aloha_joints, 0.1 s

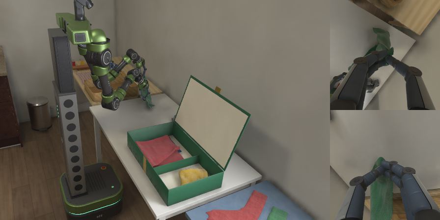R joints -39 10 104 -34 -82 -133, 507 39 147, 11 0 -99, -97 21 -10, 0, tips 0 -6 144, 12 0 145, -12 -1 146. L joints 1 11 121 -13 -83 -162, 581 257 255, 20 0 -98, 91 38 18, 0, tips 0 10 144, 12 -3 147, -12 -3 146. Torso joints 678. Base. Camera -358 -1929 1185, 42 78 -47, 89 -45 5
[0.024, 0.199, 2.110, -0.227, -1.446, -2.826, 0.00, 0.000, 0.010, 0.144, 0.012, -0.003, 0.147, -0.012, -0.003, 0.146, -0.689, 0.173, 1.819, -0.592, -1.433, -2.322, 0.00, 0.000, -0.006, 0.144, 0.012, 0.000, 0.145, -0.012, -0.001, 0.146, 0.678, 0.000, 0.000, 0.000]

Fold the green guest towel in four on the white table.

[-0.001, 0.198, 2.158, -0.243, -1.482, -2.815, 0.00, 0.000, -0.018, 0.127, 0.012, 0.021, 0.132, -0.012, 0.018, 0.134, -0.664, 0.160, 1.917, -0.589, -1.465, -2.394, 0.00, 0.000, 0.019, 0.128, 0.012, -0.019, 0.133, -0.012, -0.023, 0.133, 0.678, 0.000, 0.000, 0.000]
